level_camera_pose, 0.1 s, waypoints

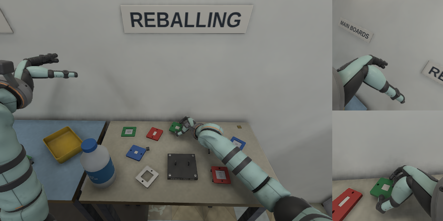R 48 531 514, -73 63 26, 33 0 94, 32, tips 14 9 92, 13 70 92, 5 37 59. L -260 177 388, 62 19 76, 74 17 -65, 81, tips 13 10 103, 18 -89 104, 3 -89 105. Base. Camera 550, 0 64 77, 100 0 0
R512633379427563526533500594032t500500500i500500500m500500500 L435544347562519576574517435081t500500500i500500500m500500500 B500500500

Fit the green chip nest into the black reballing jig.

R512625377427563526533500594018t500509498i501491498m500500497
